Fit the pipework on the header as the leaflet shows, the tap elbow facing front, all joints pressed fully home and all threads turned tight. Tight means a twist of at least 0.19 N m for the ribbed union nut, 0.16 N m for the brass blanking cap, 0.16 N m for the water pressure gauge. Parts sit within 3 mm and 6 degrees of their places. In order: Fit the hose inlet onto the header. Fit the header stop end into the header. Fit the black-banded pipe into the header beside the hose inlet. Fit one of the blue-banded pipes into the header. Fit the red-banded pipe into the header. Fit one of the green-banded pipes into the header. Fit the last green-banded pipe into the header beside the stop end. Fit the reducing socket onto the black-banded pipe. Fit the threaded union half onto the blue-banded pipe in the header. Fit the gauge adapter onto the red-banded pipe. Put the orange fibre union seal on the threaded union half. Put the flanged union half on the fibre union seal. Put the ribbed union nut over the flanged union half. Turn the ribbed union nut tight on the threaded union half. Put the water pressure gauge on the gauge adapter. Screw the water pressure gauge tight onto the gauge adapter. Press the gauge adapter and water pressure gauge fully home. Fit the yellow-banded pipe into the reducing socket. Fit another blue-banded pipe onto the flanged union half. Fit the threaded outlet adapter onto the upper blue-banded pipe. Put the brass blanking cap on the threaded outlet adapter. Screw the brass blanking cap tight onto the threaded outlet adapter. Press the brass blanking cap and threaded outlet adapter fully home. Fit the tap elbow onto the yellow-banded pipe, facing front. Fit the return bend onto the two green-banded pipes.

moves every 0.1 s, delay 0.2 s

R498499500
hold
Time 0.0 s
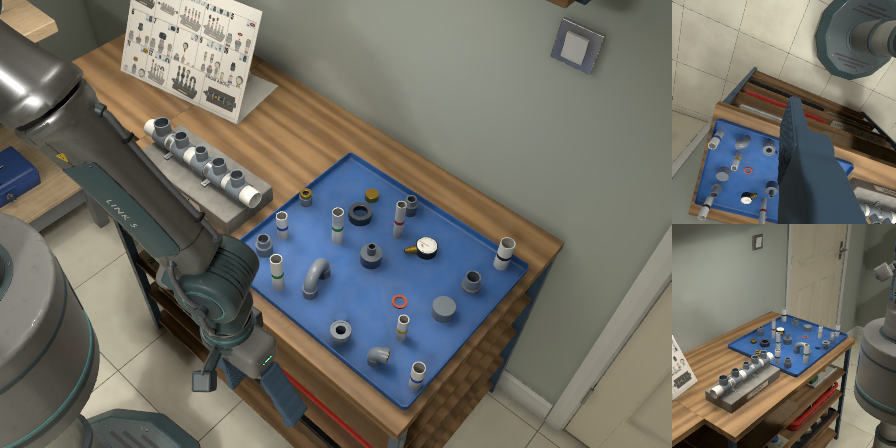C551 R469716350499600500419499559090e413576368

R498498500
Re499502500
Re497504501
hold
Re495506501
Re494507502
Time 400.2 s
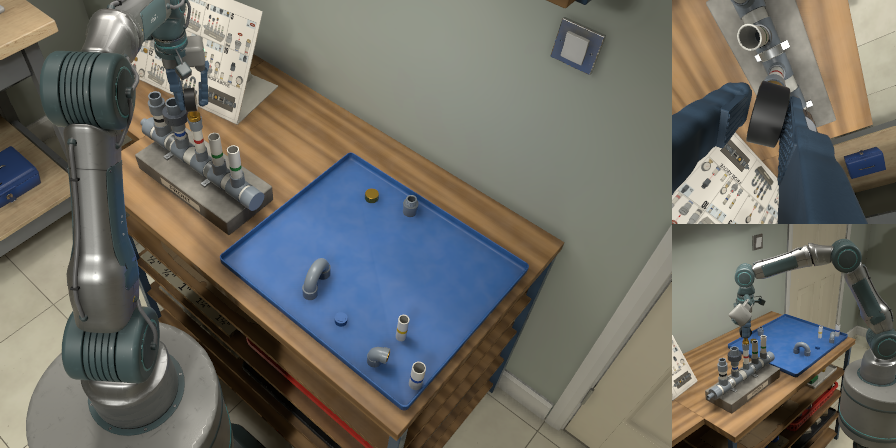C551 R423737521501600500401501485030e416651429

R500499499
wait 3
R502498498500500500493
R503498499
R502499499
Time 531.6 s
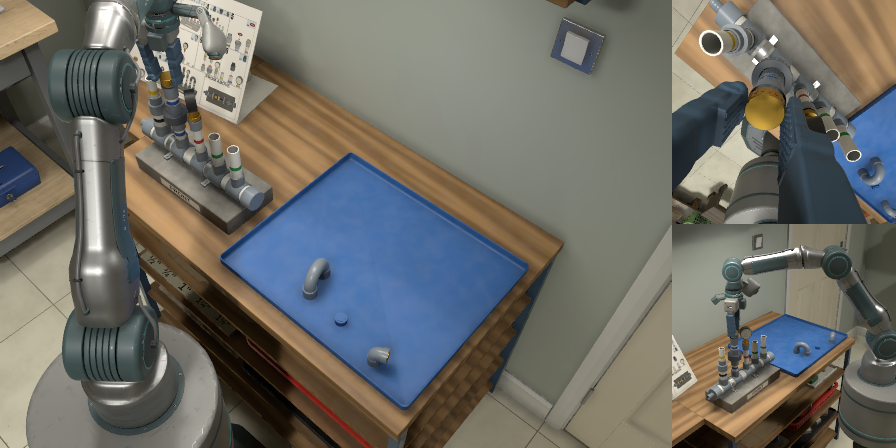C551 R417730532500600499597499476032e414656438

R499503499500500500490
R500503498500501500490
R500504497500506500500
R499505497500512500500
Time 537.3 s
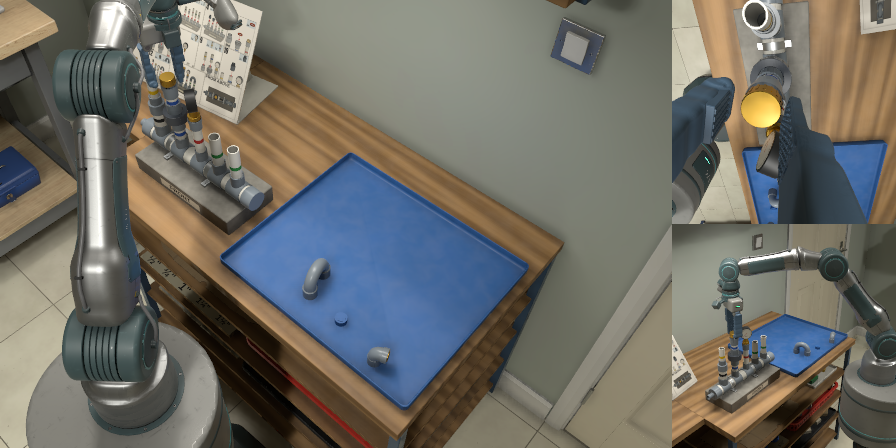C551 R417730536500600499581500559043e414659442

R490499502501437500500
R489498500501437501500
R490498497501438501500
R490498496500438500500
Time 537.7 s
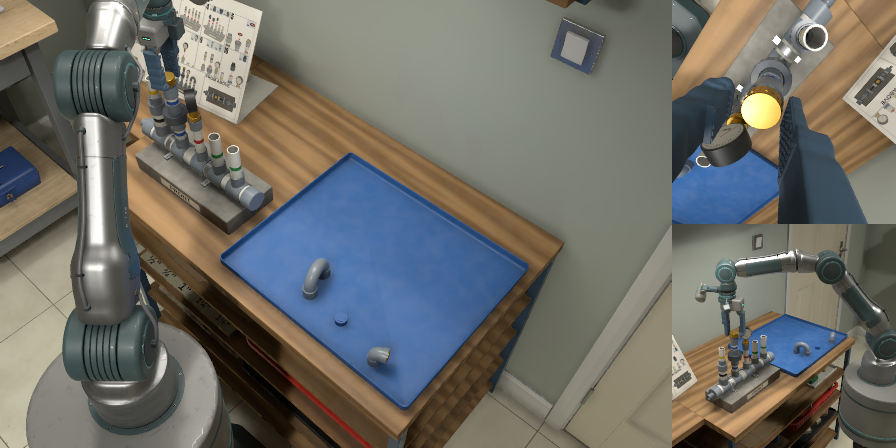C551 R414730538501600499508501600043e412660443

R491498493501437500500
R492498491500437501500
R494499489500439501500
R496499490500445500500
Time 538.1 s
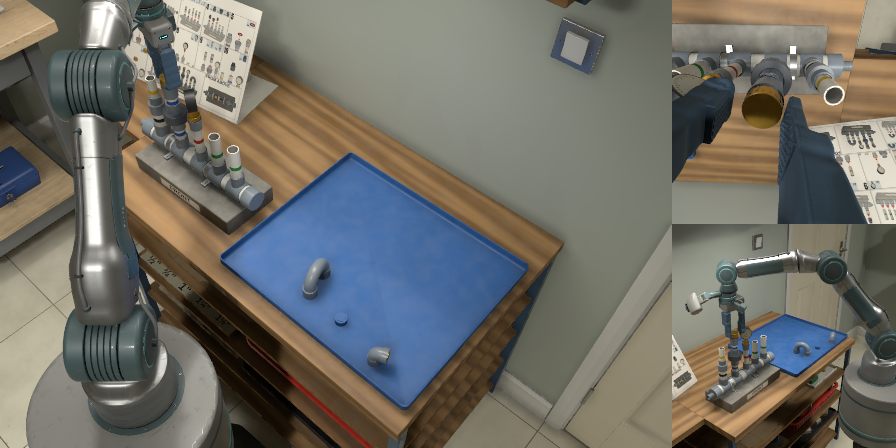C551 R410730536501600499428501570043e411659441

R498499491500453500500
R500498493500465500500
R500499494500475501497
R501498496500487501500
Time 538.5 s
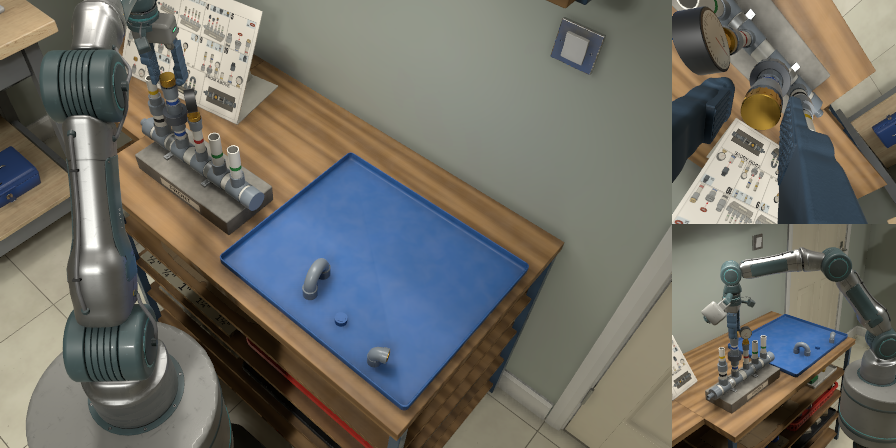C551 R408730533501600499400501504043e410657439

R501498497499495500500
hold
hold
hold
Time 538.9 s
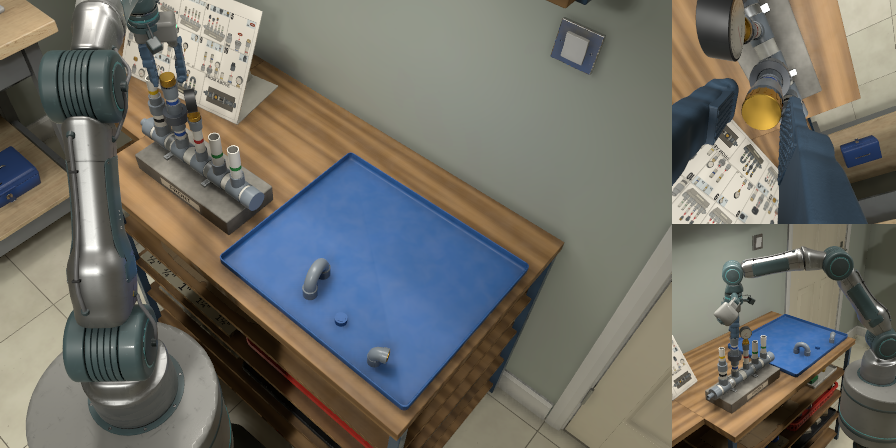C551 R409730532501600499401500487040e411657438

hold
R501499499
hold
hold
hold
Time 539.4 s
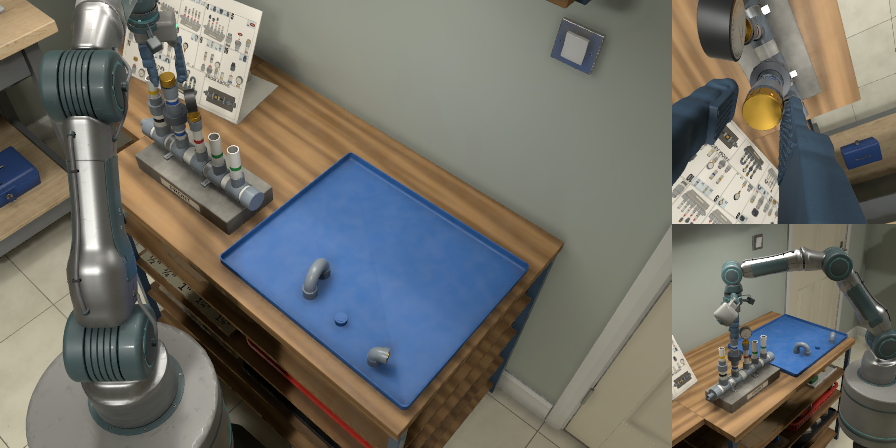C551 R409730532501600498401500487040e411657439

R501498499501500500491
R502498499
R502499499
R501500499500500500494
R500501499
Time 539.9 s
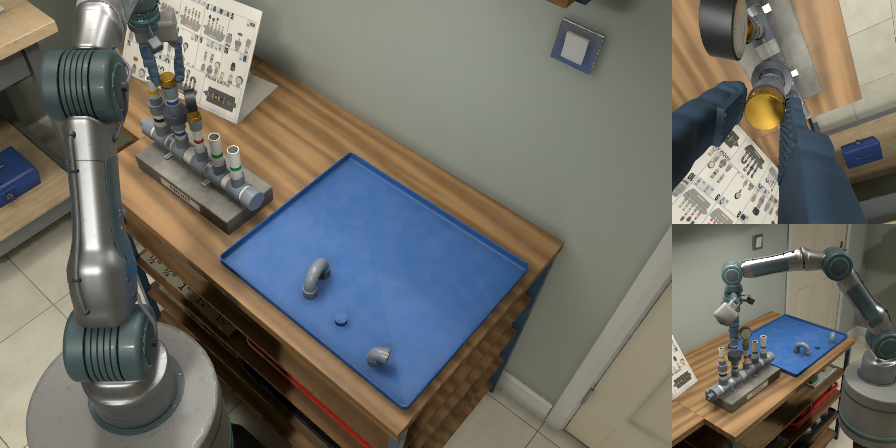C551 R409730533501600499401500487033e411657438

R500502498500500500490
R500503498500500500490
R500504498500501500490
R500505499500506500500
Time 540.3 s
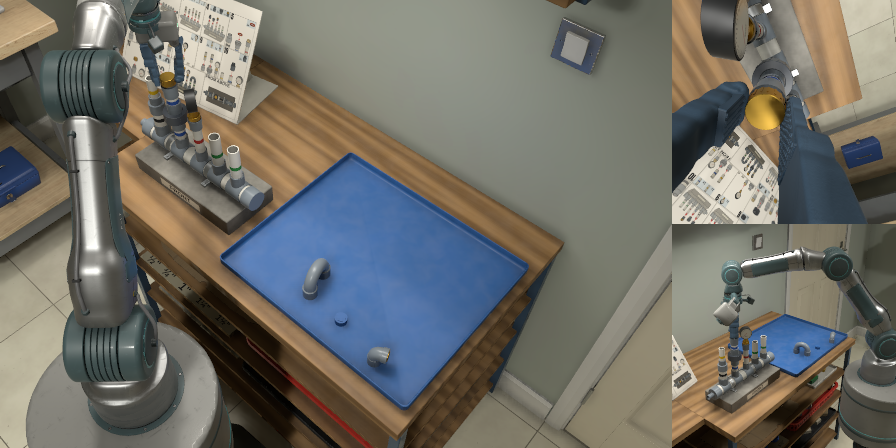C551 R409730533501600499401500487032e411657438

R500505500500512500500
R500505502500519500500
R501505503500525500500
R501505503500533500500
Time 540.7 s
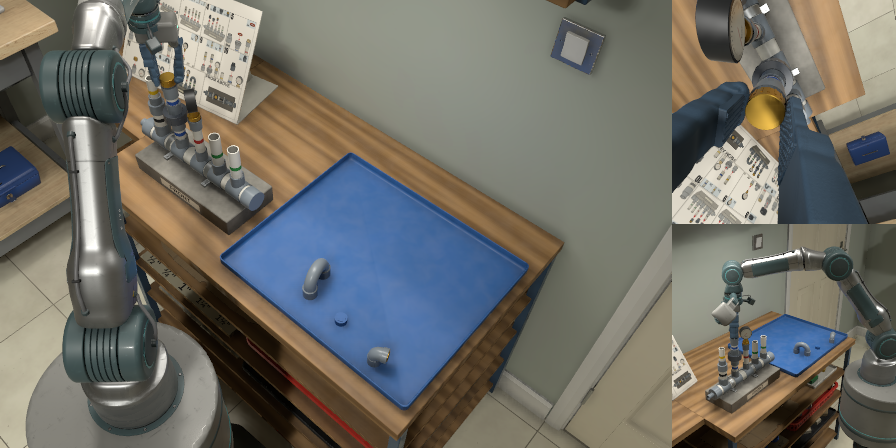C551 R409730533501600500400501498031e411657439

R502505504500539500500
R503505504500545500500
R504505504500549500500
R505505503500551500500
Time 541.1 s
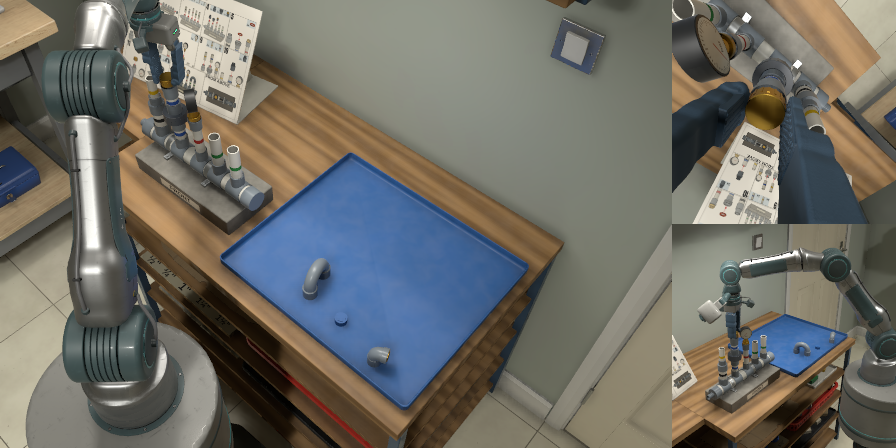C551 R410730535501600499410501544031e411659441

R506505502500551500500
R507505501500551500500
R507505500500551500500
R507505498500551500500
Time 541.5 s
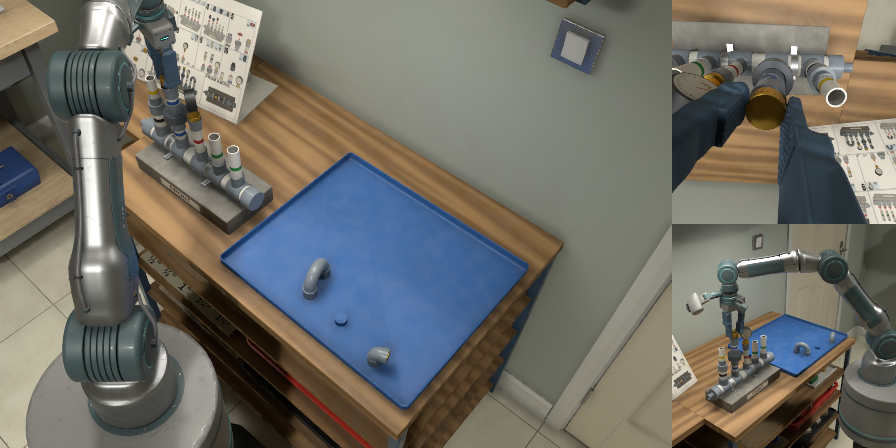C551 R412730537501600499459501591031e412660443

R507505497500551500500
R507505496500551500500
R506505495500551500500
R505505494500548500500
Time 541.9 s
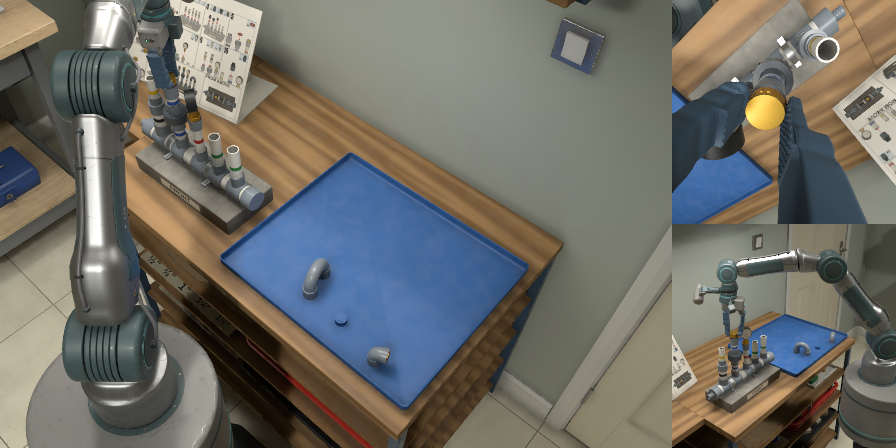C551 R414730537500600500528500596031e413660442

R504505494500544500500
R503505494499537500500
R502505495499531500500
R501505495499524500500
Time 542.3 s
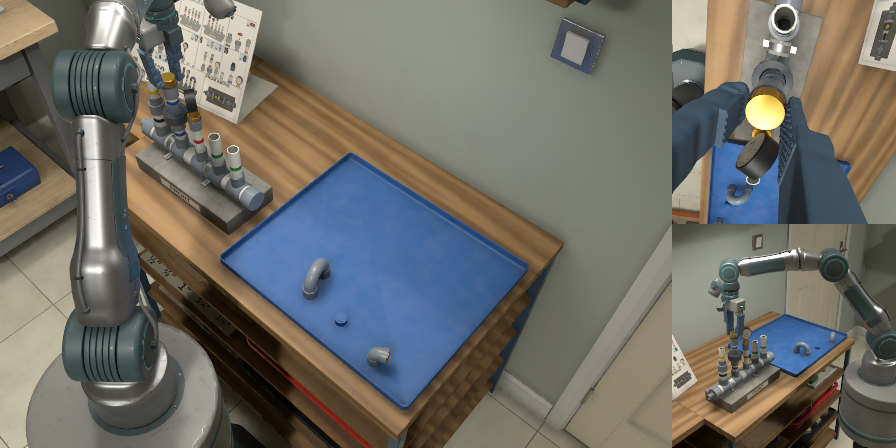C551 R417730535500600500580500560031e414658441

R500505496500517500500
R500505497500509500500
hold
R500505498499501500500
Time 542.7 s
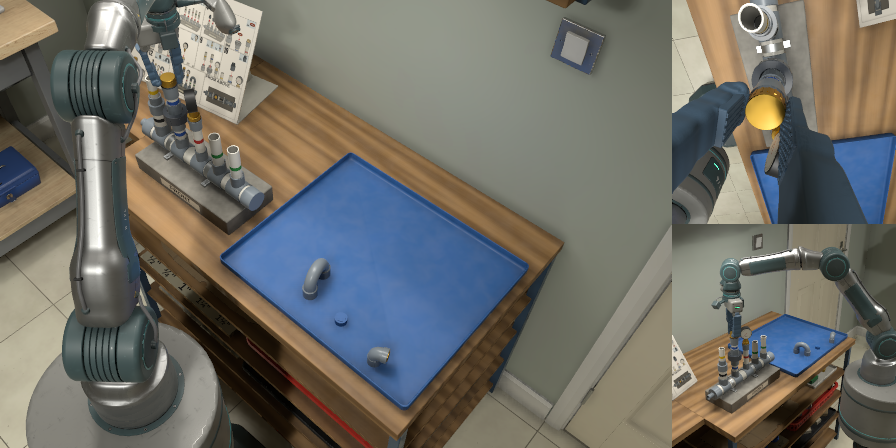C551 R417731534500600500594500534031e414658440

hold
hold
R500503498500500499510
R500502499
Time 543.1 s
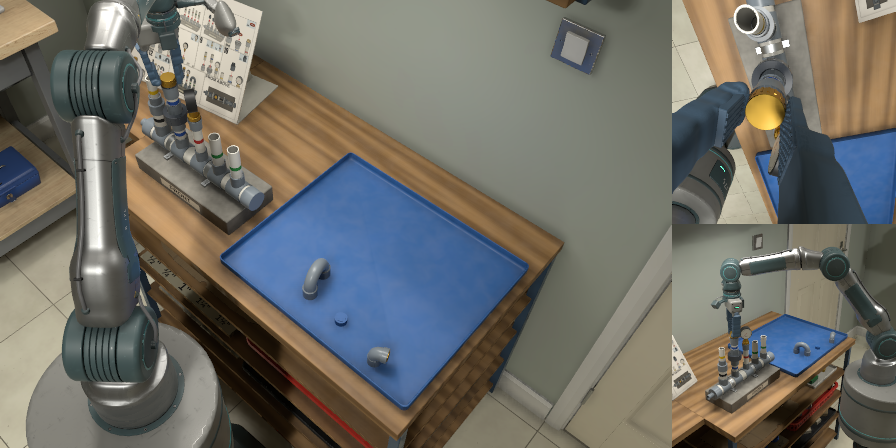C551 R417731534500600500595500532031e414658440

hold
R500500499499500500500
R500486498
R499475497500497500473
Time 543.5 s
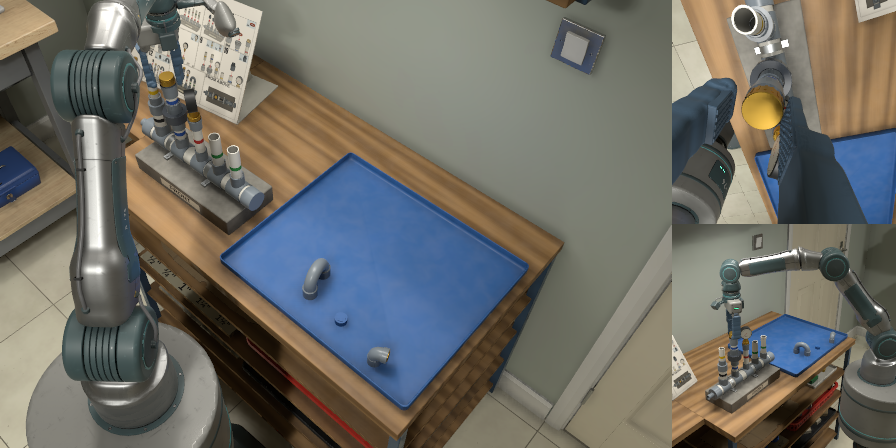C551 R417731535501600499595500532042e414658440

R491479494501481500500
R482490491500462500500
R485498492500451500500
R495499495500450500500
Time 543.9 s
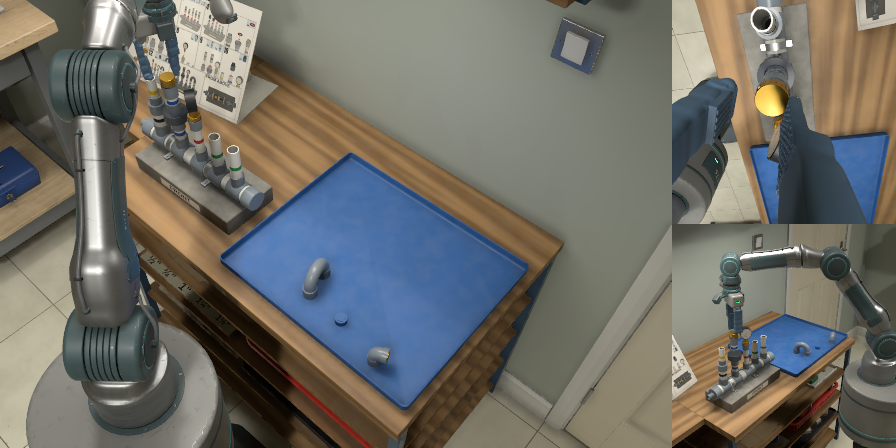C551 R414725533501600499584500555025e413657438

R502499497500451500500
R502498497500450500500
R502498498500450500500
R502499498500450501500
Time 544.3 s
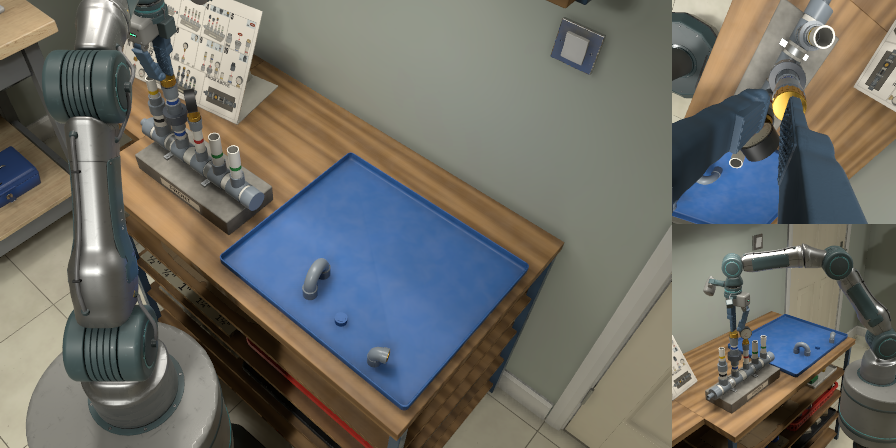C551 R413725532501600499529501596015e412656438

R503499499500450501500
R502499499501450500500
R502498499501450500500
R501498499500450500500
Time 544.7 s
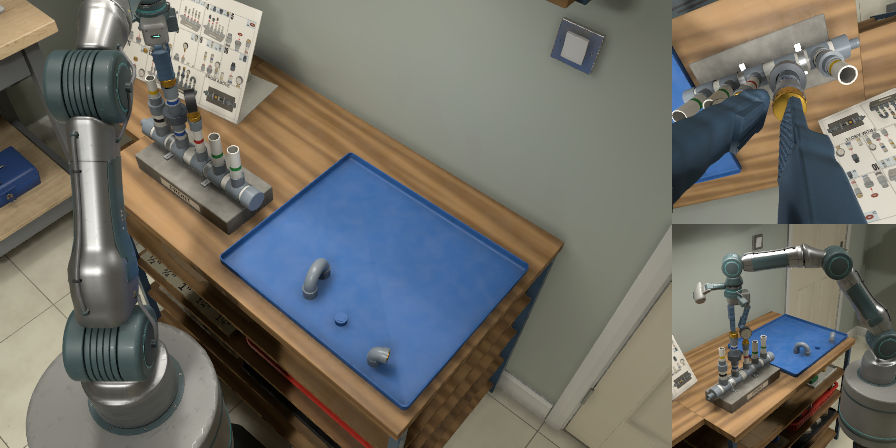C551 R414725532501600499460501592015e413656438

R502499500500450500500
R502499501500453500500
R501500499500469501500
R500501499
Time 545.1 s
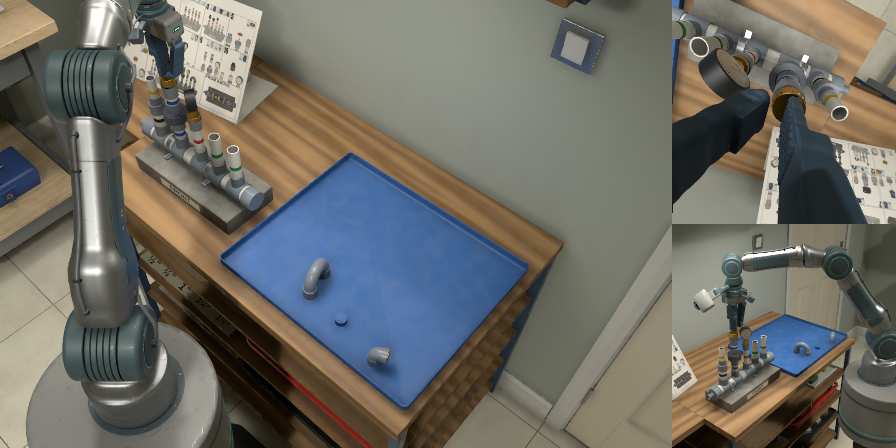C551 R414725533501600500411501545015e413656438

hold
hold
hold
R500502499
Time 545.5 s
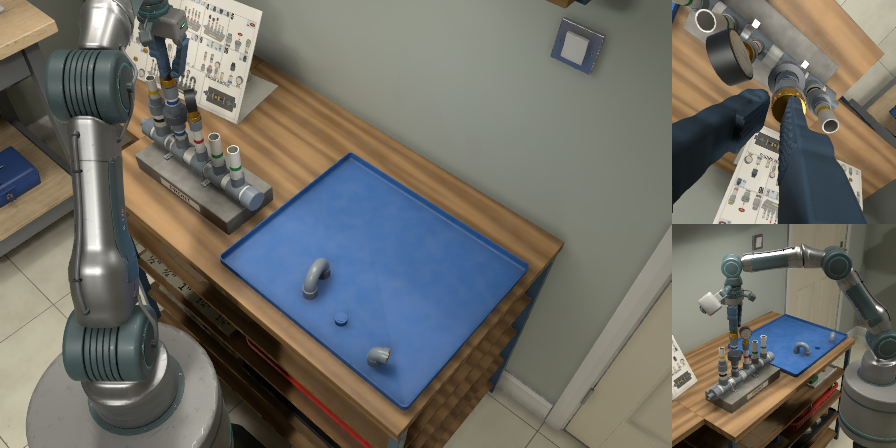C551 R414726533500600499406500535015e413656438

R500505499500500499500
R500507499
R500506498
R501508498
R501511498
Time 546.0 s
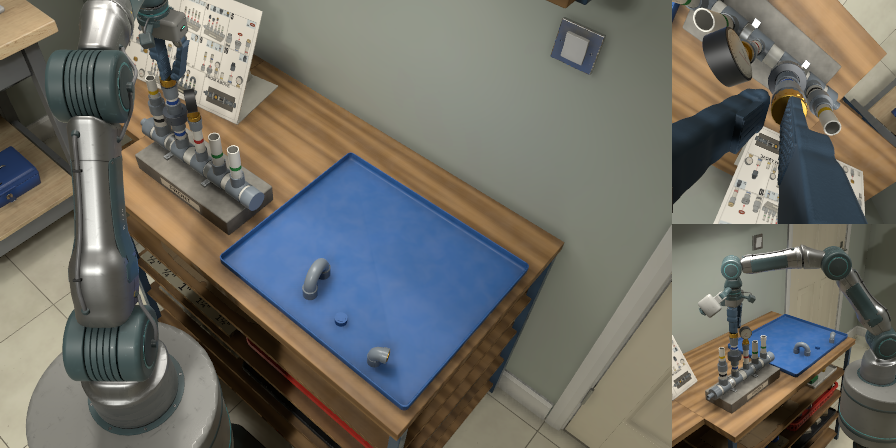C551 R414727533501600499406501535015e413657438

R500513498
R500515498
hold
hold
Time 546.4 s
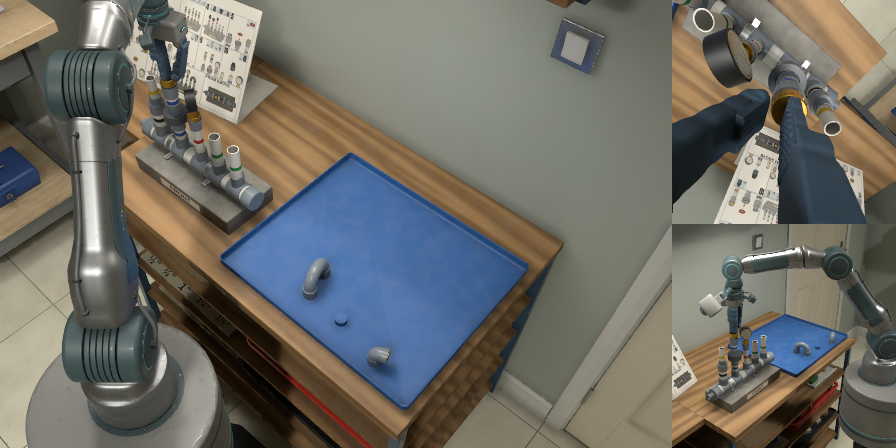C551 R414727533501600500406501535015e413657438

hold
R500517497499520500500
R500519496499540500500
R499521496499551500500
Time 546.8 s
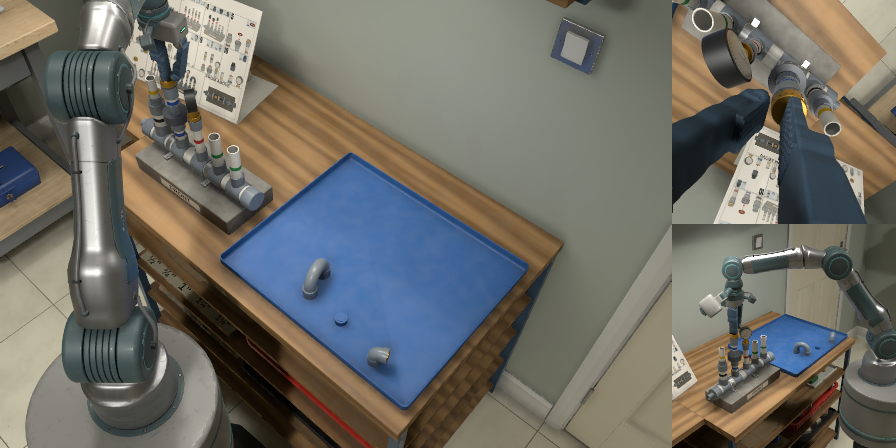C551 R414727533501600500407501536015e413657439

R499523496499552500500
R499524497498552499500
R499525497498552499500
R498525497497552499500
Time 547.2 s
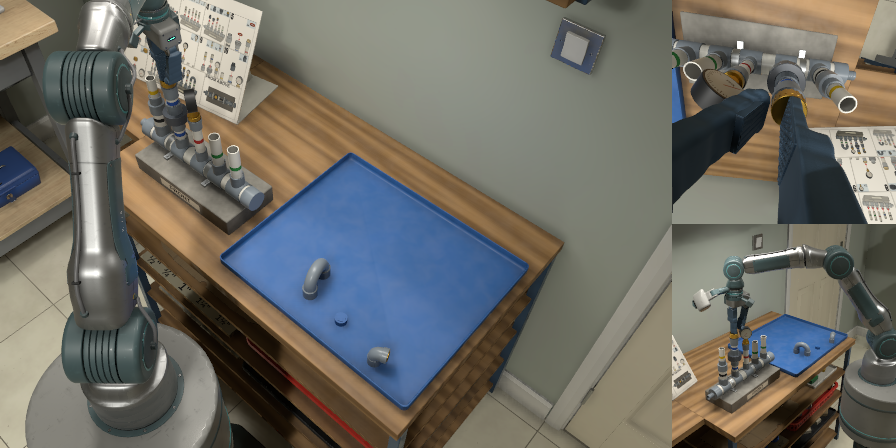C551 R414728532500600501451499587015e413656437

R498525497498553500500
R497525498497553500500
R497525499497553500500
R497525500497552501500
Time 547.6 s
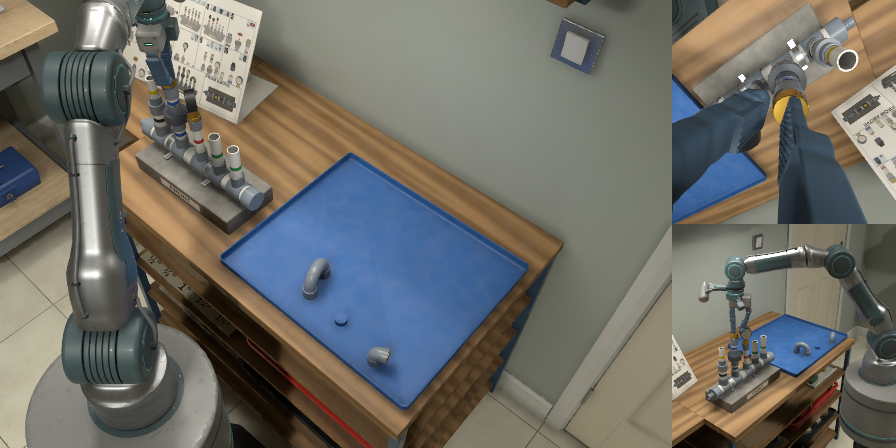C551 R413727531501600502519498598015e412655437

R497525500497552501500
R497525500497553501500
R497525500497550501500
R497525500497533501500
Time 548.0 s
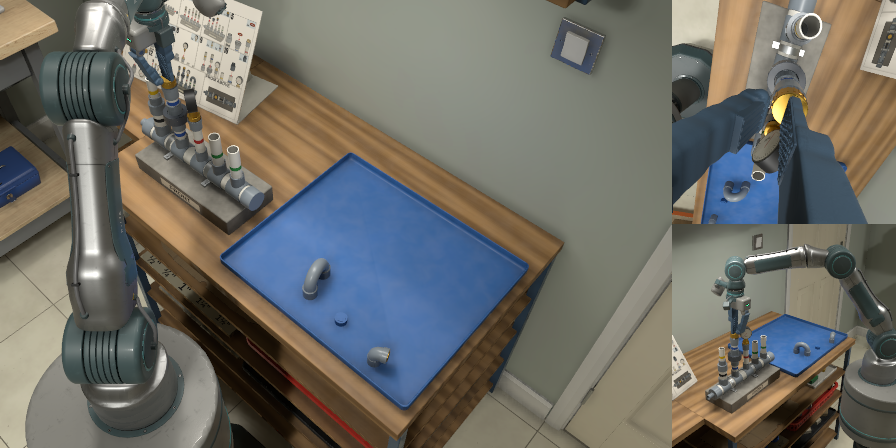C551 R413727532501600502579498562015e412656437

hold
hold
hold
R498525499
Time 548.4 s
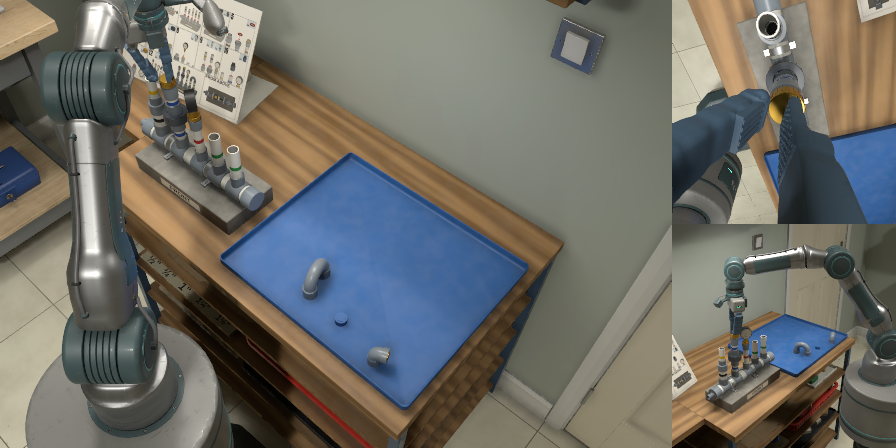C551 R413728532501600501596498529015e412656438

hold
R498523499
R498519499
R498516500
R498512500
R498509500
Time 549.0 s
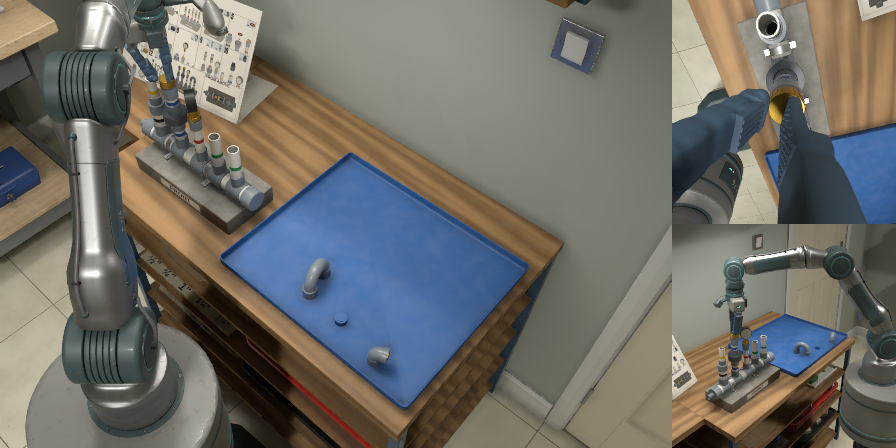C551 R413728532501600501596499528015e412656438

R498506499
R498503499
R499501498
R499499498
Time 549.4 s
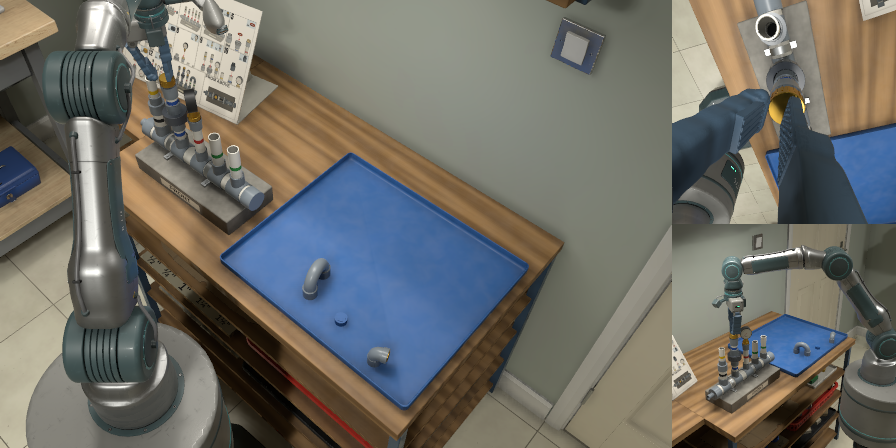C551 R412727533501600499596499528015e412657439

R500497498
R500495498
R500493498
R500494498
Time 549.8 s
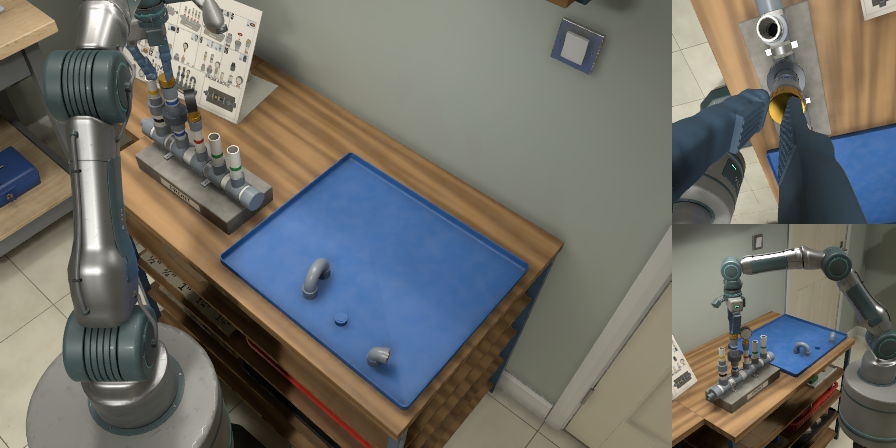C551 R412727533501600499596500528015e412657439

hold
hold
hold
hold
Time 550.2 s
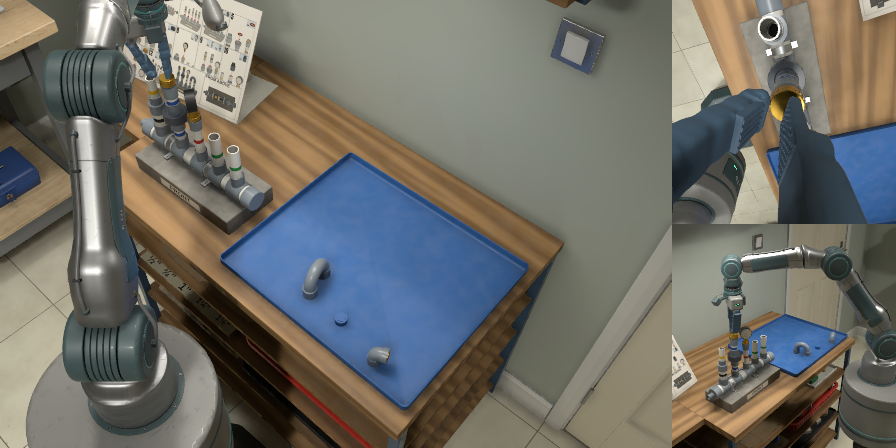C551 R412726533501600499596500528015e412657438

hold
hold
hold
hold
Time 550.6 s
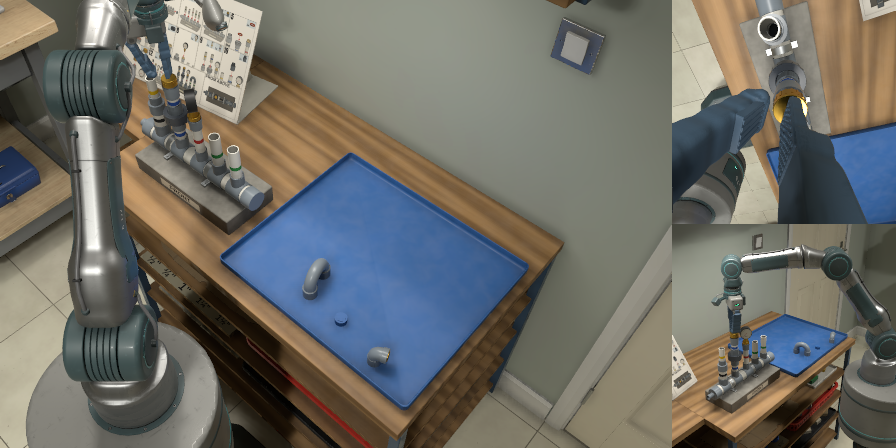C551 R412726533501600499596500528015e412657438

hold
hold
hold
hold
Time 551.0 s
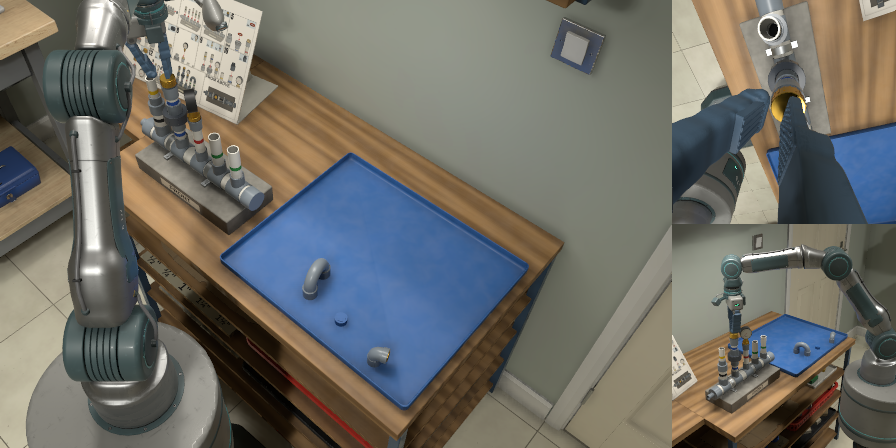C551 R412726533501600499596500528015e412657438

hold
hold
hold
hold
